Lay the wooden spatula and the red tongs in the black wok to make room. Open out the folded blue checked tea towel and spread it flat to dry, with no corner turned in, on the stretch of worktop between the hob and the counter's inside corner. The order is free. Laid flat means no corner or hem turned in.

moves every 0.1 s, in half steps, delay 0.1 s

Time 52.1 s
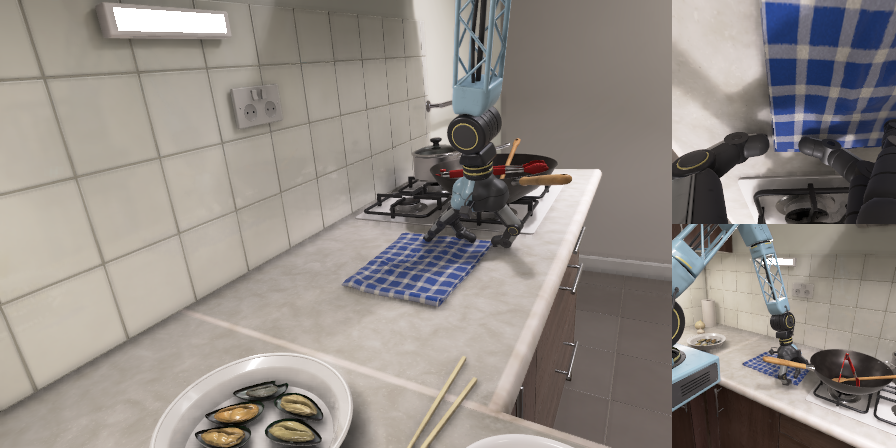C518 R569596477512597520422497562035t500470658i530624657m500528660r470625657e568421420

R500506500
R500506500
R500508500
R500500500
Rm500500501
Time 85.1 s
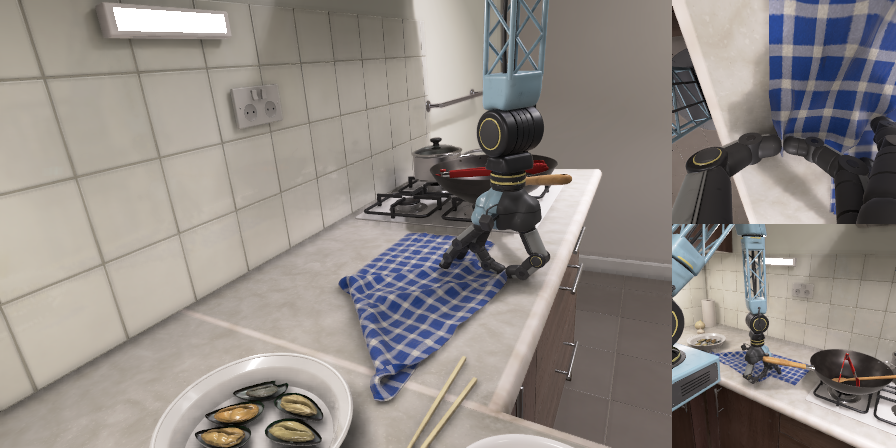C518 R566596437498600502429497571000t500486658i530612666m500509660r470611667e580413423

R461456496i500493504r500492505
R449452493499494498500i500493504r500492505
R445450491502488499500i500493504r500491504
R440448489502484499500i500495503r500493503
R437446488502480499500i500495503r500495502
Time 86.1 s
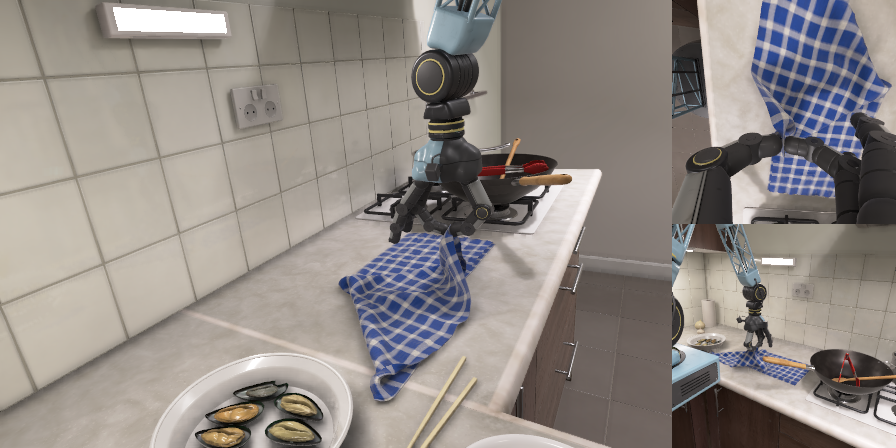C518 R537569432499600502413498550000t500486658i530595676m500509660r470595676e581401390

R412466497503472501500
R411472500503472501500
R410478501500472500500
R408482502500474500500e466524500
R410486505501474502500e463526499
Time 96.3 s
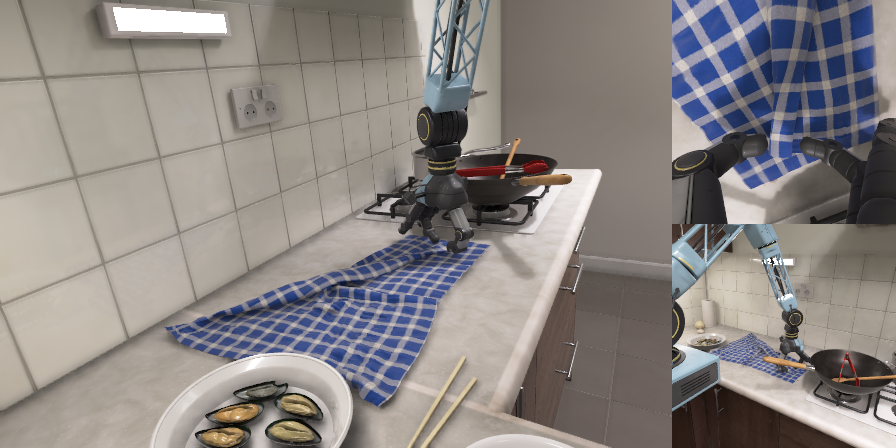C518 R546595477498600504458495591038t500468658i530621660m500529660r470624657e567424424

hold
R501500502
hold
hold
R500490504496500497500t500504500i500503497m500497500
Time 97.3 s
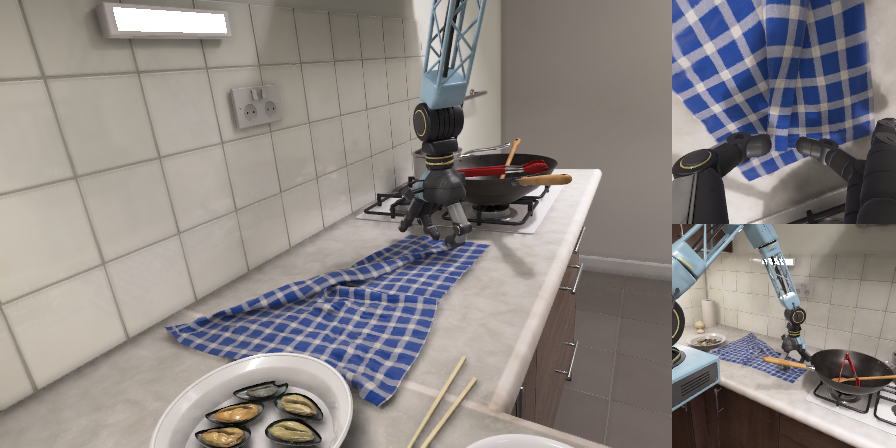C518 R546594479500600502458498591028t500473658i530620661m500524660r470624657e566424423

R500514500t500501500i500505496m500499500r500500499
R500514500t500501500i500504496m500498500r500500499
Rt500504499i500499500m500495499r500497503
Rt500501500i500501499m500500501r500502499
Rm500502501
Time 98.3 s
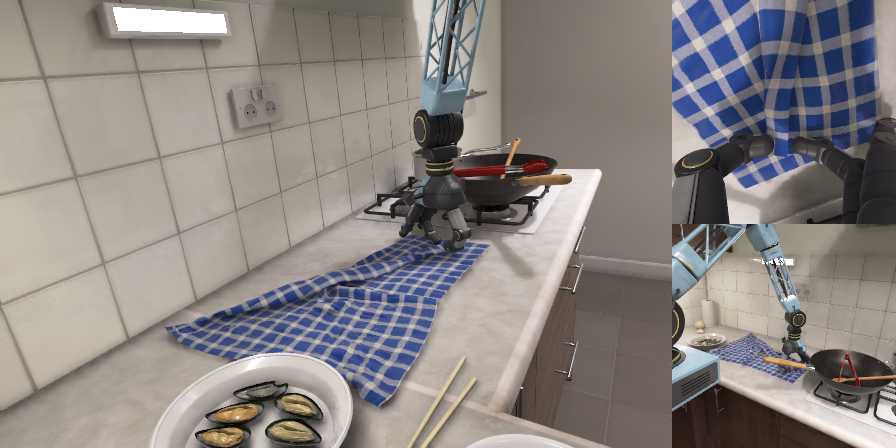C518 R546597480500600502458498591019t500477658i530619662m500519660r470624657e565426425

Rt500503500m500495500
Rt500503500m500495500
Rt500504500m500495500
Rt500504500m500495500
Rt500504500m500495500
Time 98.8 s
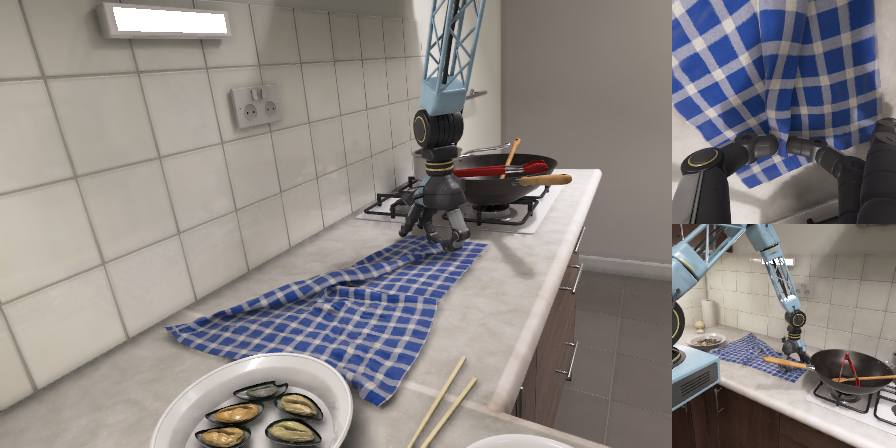C518 R546597480500600502458498591007t500482658i530620661m500512660r470625657e565426425

Rt500504500m500495500
Rt500504500m500495500
Rt500505500m500494500
Rt500501499m500498499
Rt500504497i500503497m500493496r500497503
Rt500508495i500499500m500488492r500493506
Rt500509495i500495504m500486492r500493506
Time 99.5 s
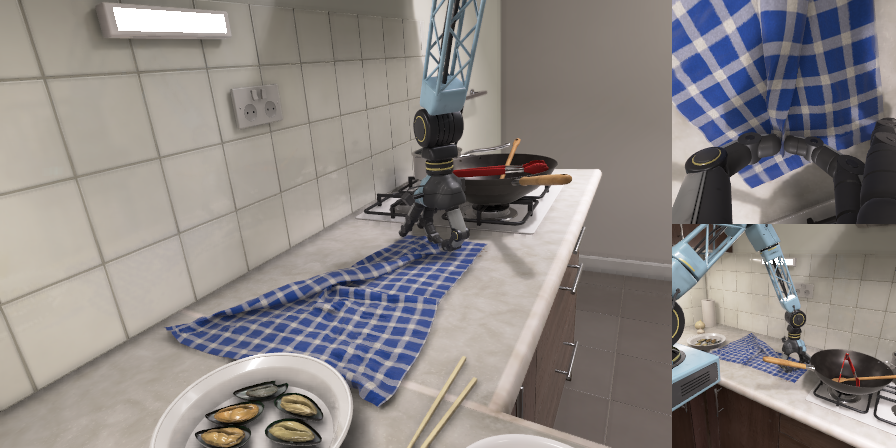C518 R546596480500600502458498591001t500484659i530620662m500509661r470624657e565426425

Ri500494504r500492506
Ri500496503r500492506
Ri500496503r500492506
Rr500492505
Ri500497502r500492505
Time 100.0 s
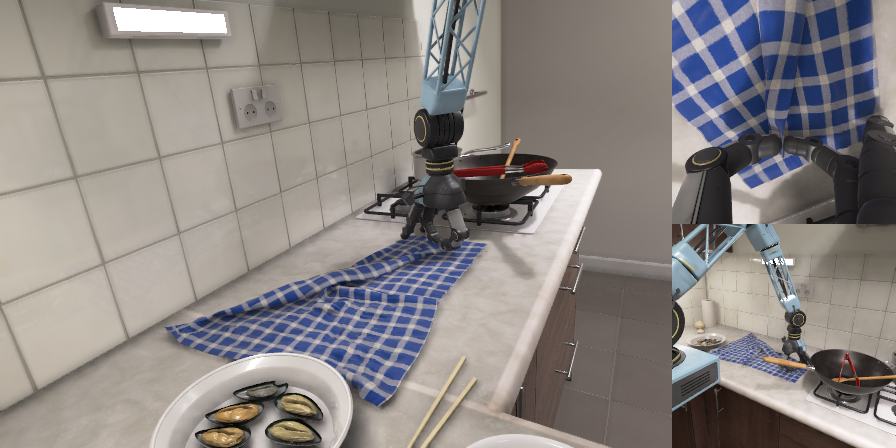C518 R546596480499600503458497591000t500485658i530611668m500508661r470613667e566426425

R500500500r500492505
R498486501r500492505
R494468506r500492504
R485452515i500497502
R477448526500502500500r500496502
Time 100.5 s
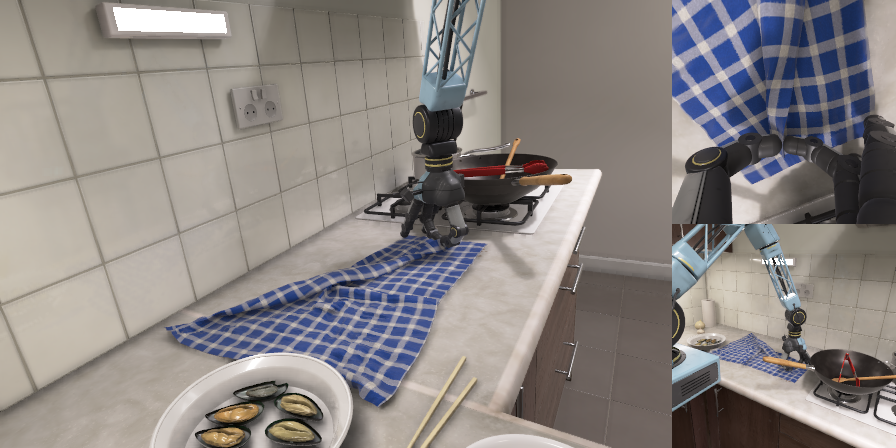C518 R545593480499600502458498591000t500485658i530609670m500508661r470601674e566424424

R466448534502508504500r500496502e498488476
R459450542506516506500
R457450546509520509500
R454452550510524510500
R451456556510526510500
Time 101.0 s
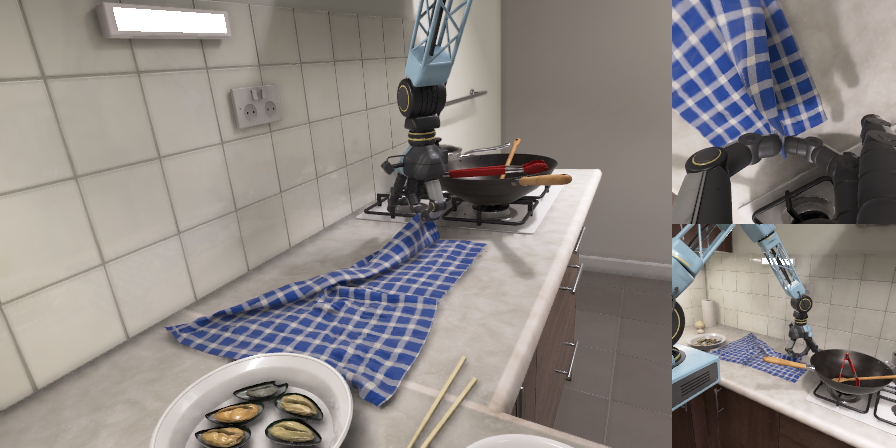C518 R536579490496600506468493594000t500485658i530607671m500508661r470595676e566421418

R448462560511528512500
R447472562512530514500
R447482567514530513500
R446494569514528513500
R446504569514528513500
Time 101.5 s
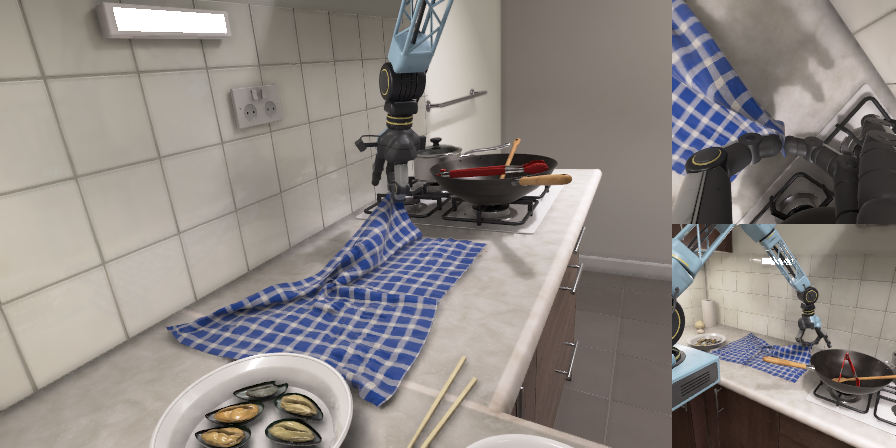C518 R522570507488598518496481598000t500485658i530607671m500508661r470595676e562424416

R452512571512528514500
R455518569511528512500
R459526567513526511500e458558511
R459532563513524511500e460562510
R464536560513524511500e464562513
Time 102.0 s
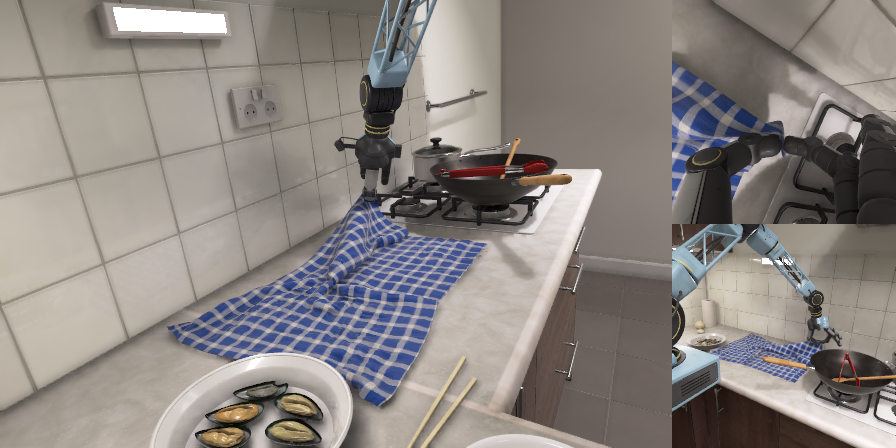C518 R510572525485594530522473594000t500485658i530607671m500508661r470595676e552437419

R469540557511524512500e466564513
R474542553511524512500e468564512
R475546547510522510500
R481540540509518509500
R485530531508514507500
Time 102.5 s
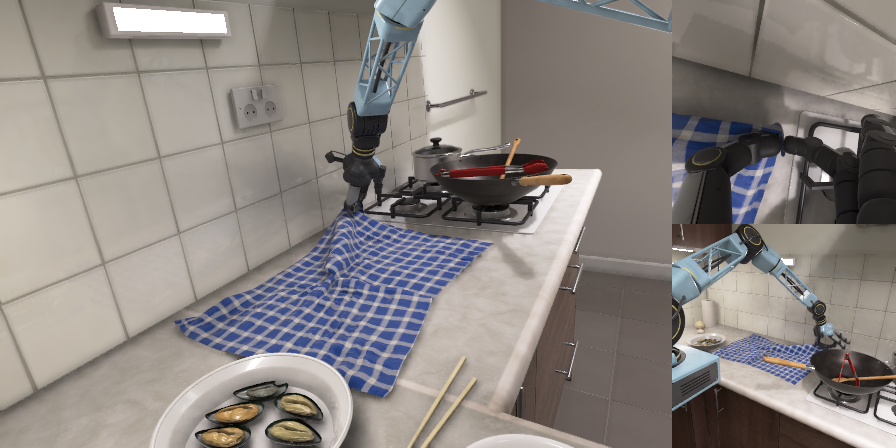C518 R500584542485589544547468582000t500485658i530607671m500508661r470595676e543456423

R493516517
hold
hold
hold
hold
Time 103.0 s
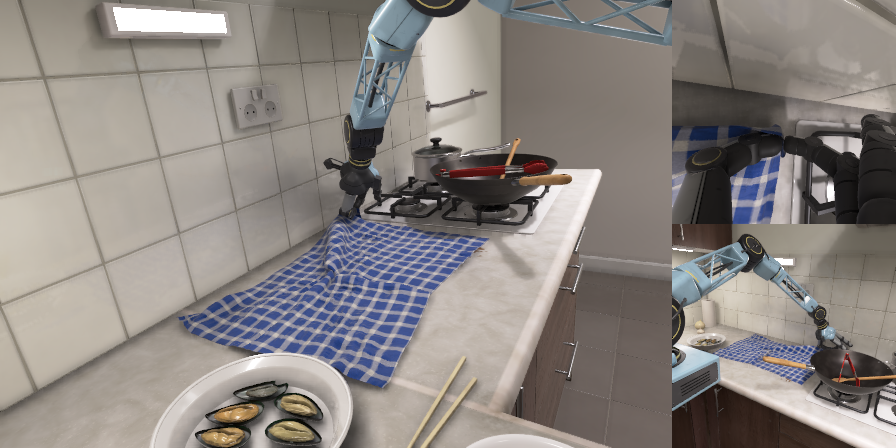C518 R498588546485587548553466578000t500485658i530607671m500508661r470595676e540462424

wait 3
Rt500505497i500503498m500491494r500504498
Rt500497498i500508494m500503497r500516491
Rt500489500i500512491m500514499r500522487
Rt500487501m500517500
Ri500511491m500515501r500515488
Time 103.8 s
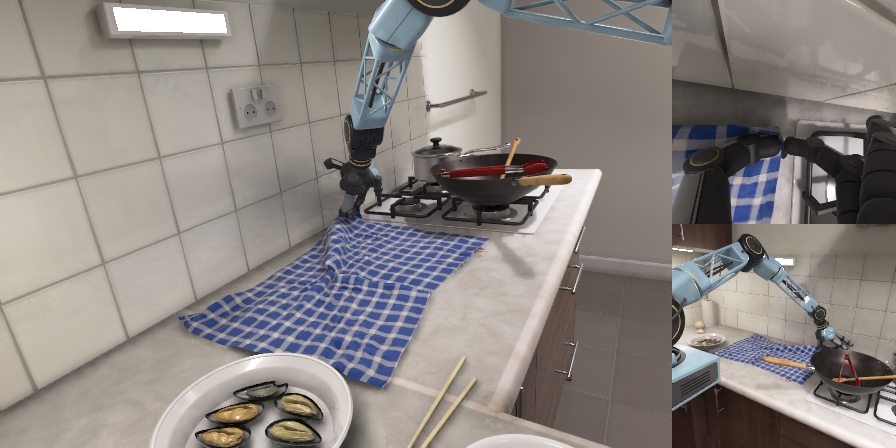C518 R498588546485587548553466578006t500482657i530613667m500512659r470608669e540462424

Ri500508493m500507501r500510492
Rt500498500
hold
hold
hold
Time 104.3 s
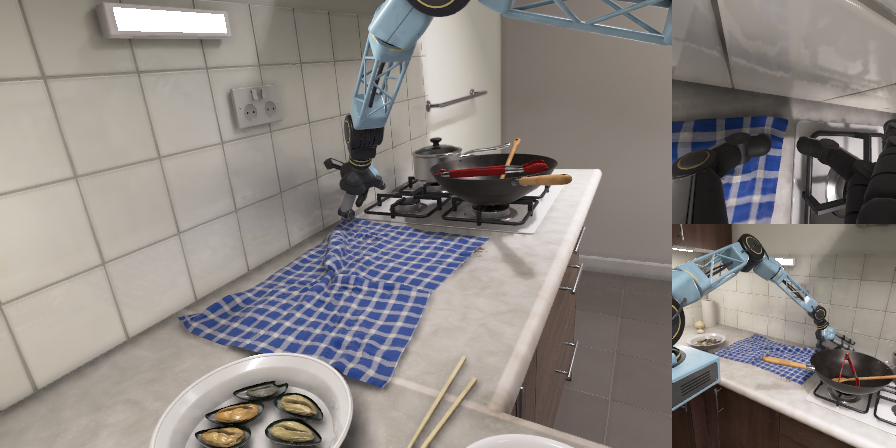C518 R498588546485587548553466578030t500472658i530624657m500526660r470625657e540462424

hold
R501482488t500503500m500497500
R501464477t500503499i500499501m500497499
R506454460499494498500t500505498i500495504m500494497r500497502
R513458448496484493500t500499500i500501500m500499500r500500499
R521466432495472487500t500501500i500499501m500496499r500499500
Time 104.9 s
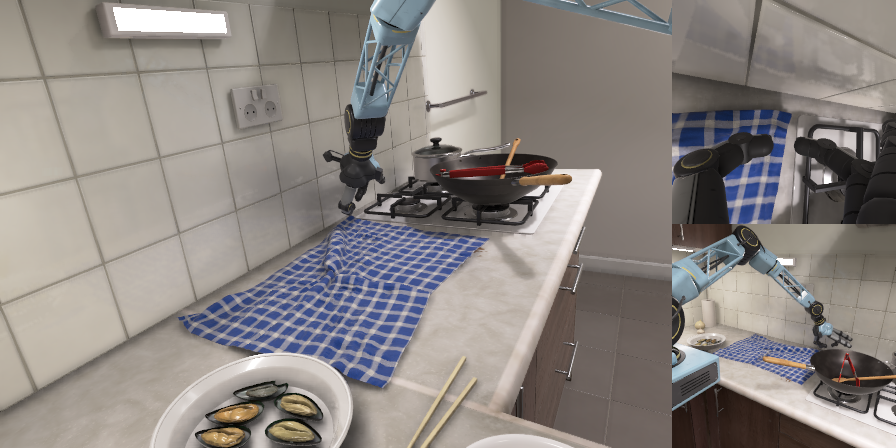C518 R499581540484587547550466580023t500476657i530622659m500521659r470622659e542455420

R524474417493464483500t500499501i500503498m500501501r500503498
R528478408491458482500m500501501
R532482403490454481500
R539488404489450479500
R542496405488450477500
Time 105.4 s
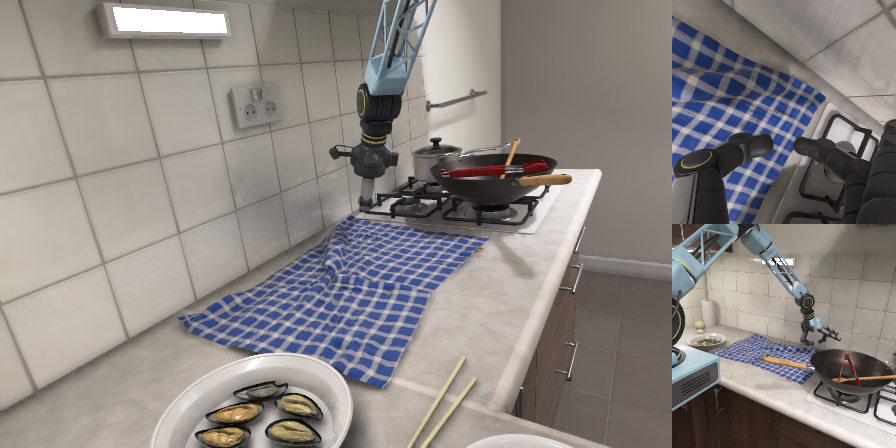C518 R506575516482592535511466594024t500475658i530625657m500522660r470625656e553434415

R551504414490450476500
R561514420490448476500e536462499
R571524426489450479500e534470509
R574530431489452479500
R575534437489452479500
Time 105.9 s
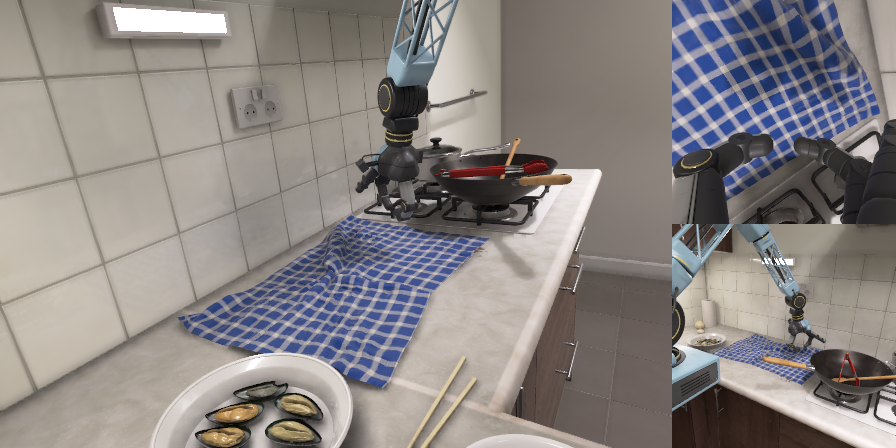C518 R522578493488597520461477589024t500475658i530625657m500522660r470625657e563421414

R573536438489454479500
R567538446490458481500
R555540455492466484500
R533542473494480489500
R512538489497492495500
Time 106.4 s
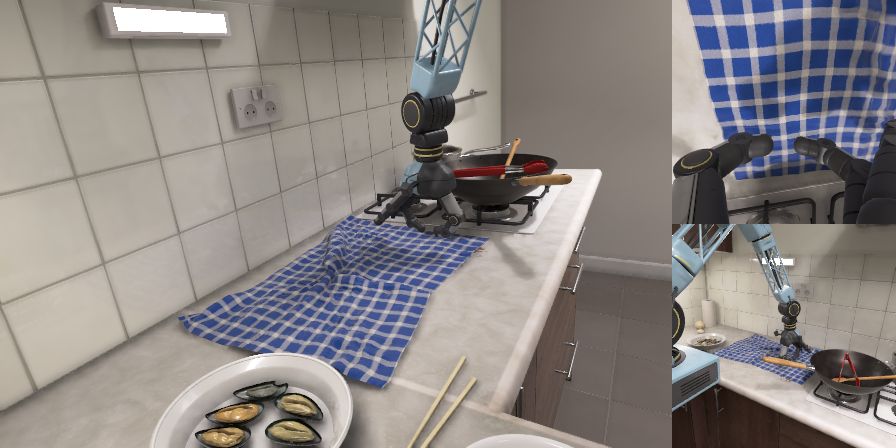C518 R540588478499599510428492569024t500475658i530625657m500522660r470625657e568419418

R503524496
hold
hold
hold
R499508503
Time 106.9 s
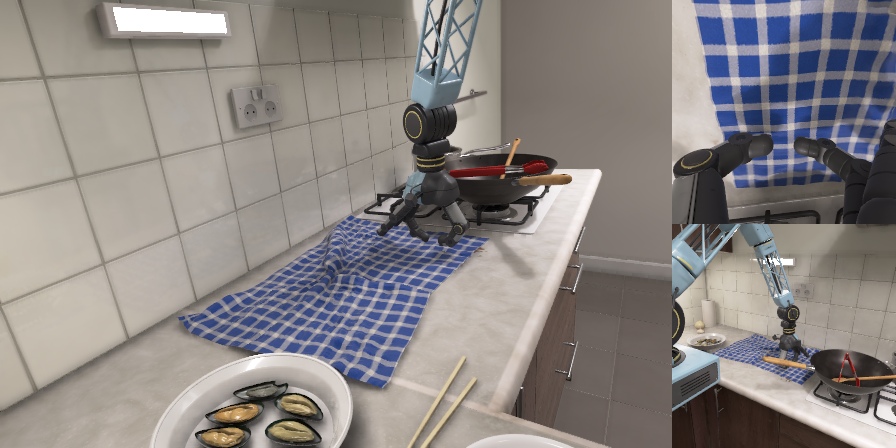C518 R540592477500600509426494567024t500475658i530625657m500522660r470625657e566422420

R501518502
R501520502
R500516500
hold
R500502500
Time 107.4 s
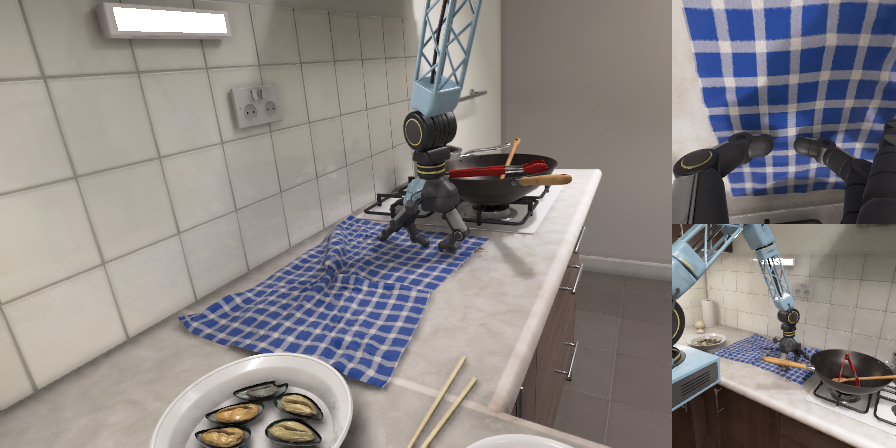C518 R541596477500600509426494567024t500475658i530625657m500522660r470625657e565425422

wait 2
R500502500
R500504500
R500506500
R500506500
R500506500
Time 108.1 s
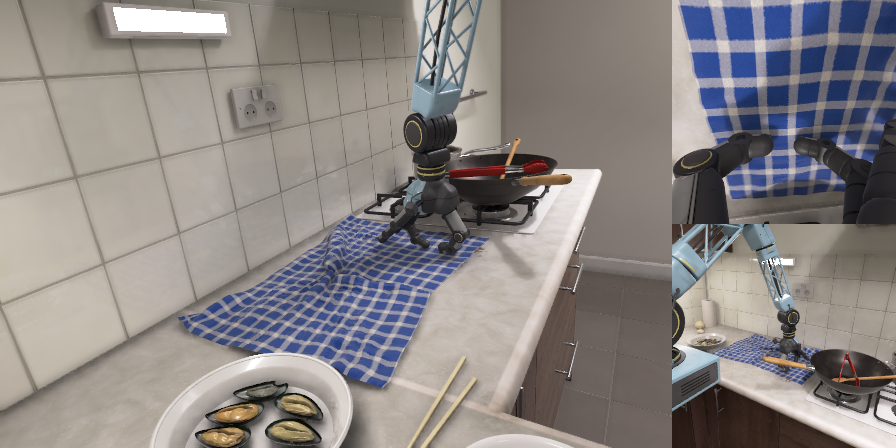C518 R541597477500600509426494567024t500475658i530625657m500522660r470625657e564425423

R500506500
R500500500
Rt500500501
hold
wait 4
R515500499500498500500
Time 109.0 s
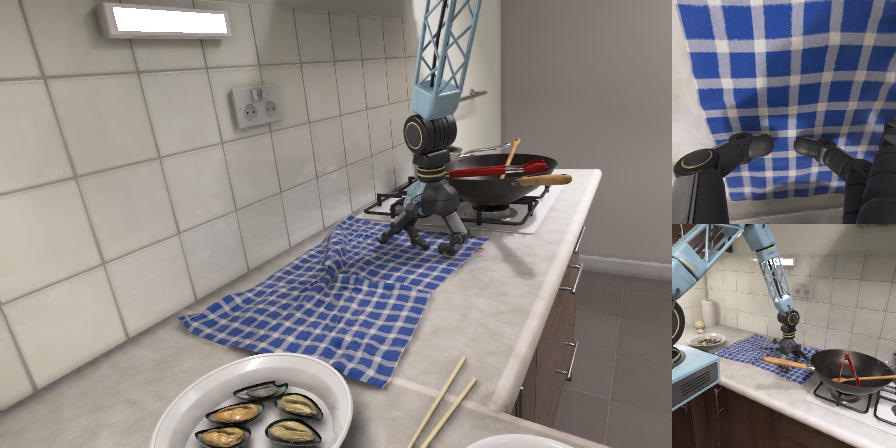C518 R541597477500600509426494567024t500475658i530625657m500522660r470625657e564426423

R533502494500496500500
R545502492500496500500
R549502490500496500500
R549502490500496500500t500499501
R548502492500496500500
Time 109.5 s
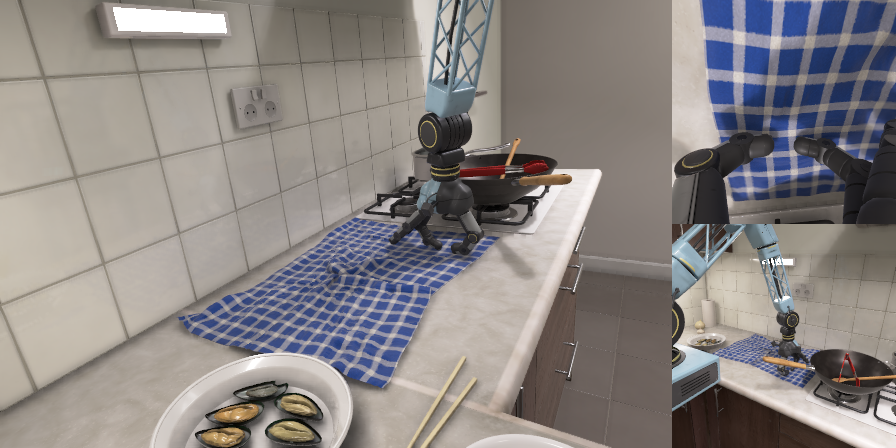C518 R549597476500600509424494565023t500476657i530625657m500522660r470625657e569423426

R546502493500496500500
R541502492t500498501
R527502495500498500500t500498502
Rt500497502
hold
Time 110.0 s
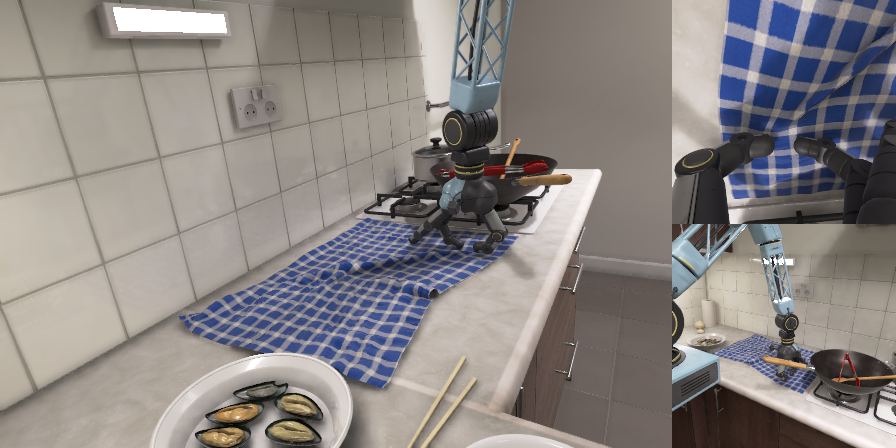C518 R560597474499600510422494563023t500476657i530625657m500522660r470625657e576420431

hold
R494486492t500497502
R489466483
R480454475t500499500
R472452469t500501499
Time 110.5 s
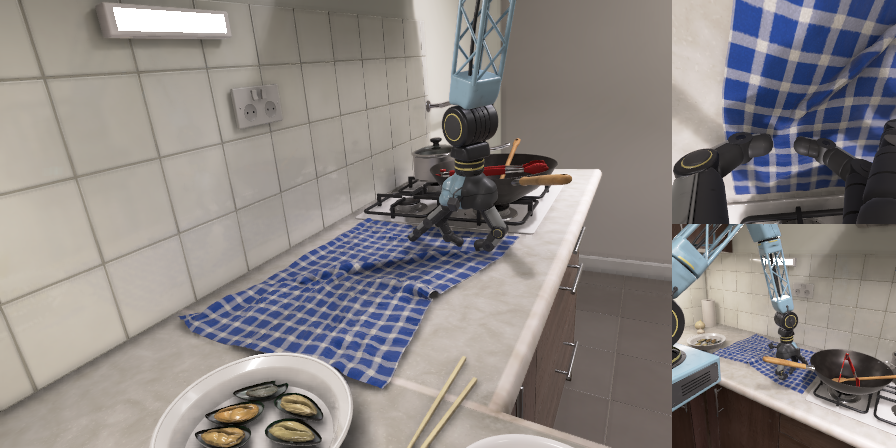C518 R559594472499600509422494562025t500474659i530625657m500522660r470625657e576417427

R459460458
R446470445498502501500
R436480435
R427486432498500501500
R426490429498500501500
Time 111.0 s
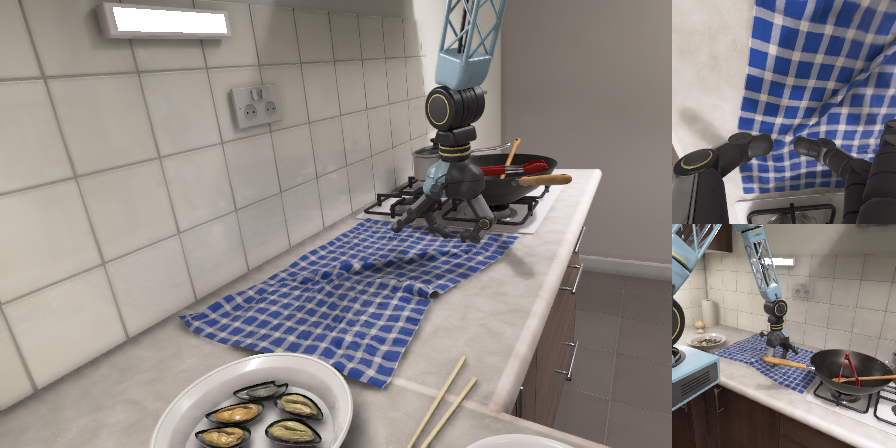C518 R547584459499600509423494563024t500475658i530625657m500522660r470625657e574411410

R425492427496500502500
R426492429
R426492429
R425494427498502501500
R425496427497502504500e476512442
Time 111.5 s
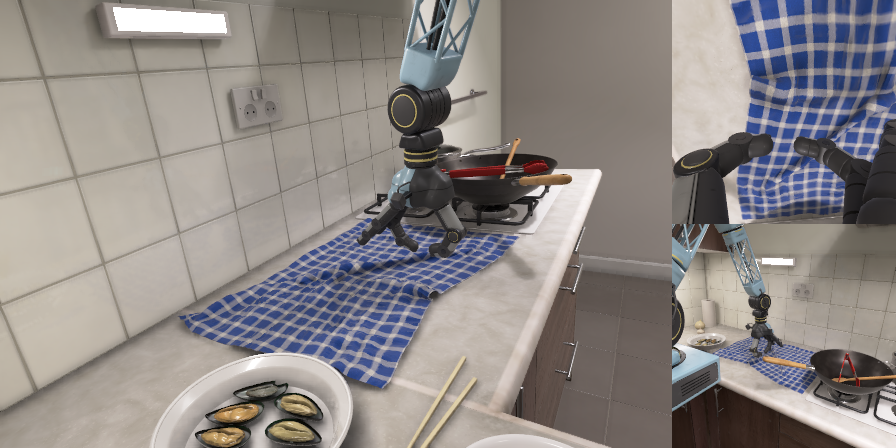C518 R526582440498600507423494563024t500475658i530625657m500522660r470625657e566412393

R427500428
R429506427496500502500
R428514425
R431524430
R439530437497500504500
